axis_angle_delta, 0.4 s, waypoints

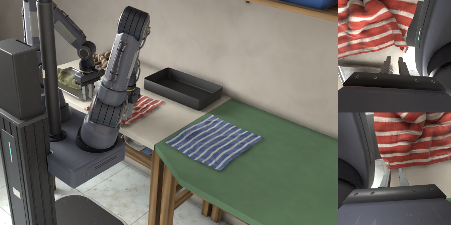R 255 -116 49, 0 0 -100, 100 0 0, 21. L 255 130 50, 0 0 -100, -100 0 0, 21. Base. Camera -837 -1174 919, 69 53 -49, 63 -77 7

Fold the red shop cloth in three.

right position: 4.8 0.6 2.8; rotation: 0.03 -0.02 1.00 1.8
left position: 3.5 0.2 2.8; rotation: 0.01 -0.04 1.00 2.0
base: 0.0 0.0 0.0
